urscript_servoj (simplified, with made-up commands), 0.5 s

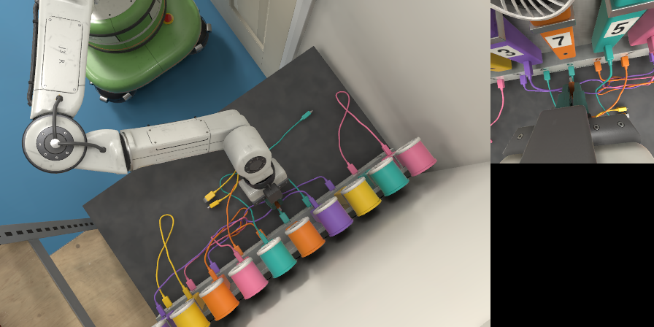R joints 48 87 -115 115 44 -62 84, 910 17 119, 50 0 -86, 0 -100 0, 10. Torso joints 439. Base. Camera 877 -49 1124, -8 6 -100, 58 81 0
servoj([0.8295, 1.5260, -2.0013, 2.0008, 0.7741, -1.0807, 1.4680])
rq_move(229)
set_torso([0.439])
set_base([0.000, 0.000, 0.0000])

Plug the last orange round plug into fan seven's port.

servoj([0.7709, 1.5657, -1.9670, 1.8883, 0.8759, -1.0364, 1.3984])
rq_move(255)
set_torso([0.438])
set_base([0.000, 0.000, -0.0001])
